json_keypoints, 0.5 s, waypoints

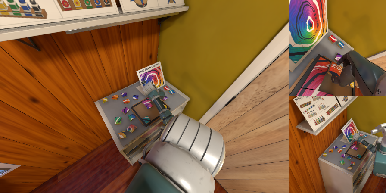R 329 -557 914, 0 -2 -100, -34 -94 2, 24, tips 15 19 124, 15 72 125, 7 45 63, -10 43 55, -22 42 50. Base. Head -53 49. Camera 99 -68 1556, 39 -52 -76, -80 -60 0
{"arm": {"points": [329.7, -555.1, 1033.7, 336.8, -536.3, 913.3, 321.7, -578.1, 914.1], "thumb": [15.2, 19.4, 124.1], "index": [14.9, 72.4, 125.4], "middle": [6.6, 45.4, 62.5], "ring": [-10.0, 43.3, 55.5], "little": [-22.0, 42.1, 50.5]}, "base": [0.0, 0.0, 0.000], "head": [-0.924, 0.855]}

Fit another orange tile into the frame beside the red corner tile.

{"arm": {"points": [328.2, -556.3, 1021.7, 332.7, -544.5, 901.4, 322.6, -572.4, 902.0], "thumb": [15.2, 27.7, 123.5], "index": [15.8, 64.1, 124.0], "middle": [6.7, 44.6, 63.3], "ring": [-10.1, 43.5, 55.4], "little": [-21.7, 42.1, 50.4]}, "base": [0.3, -0.2, 0.000], "head": [-0.923, 0.853]}
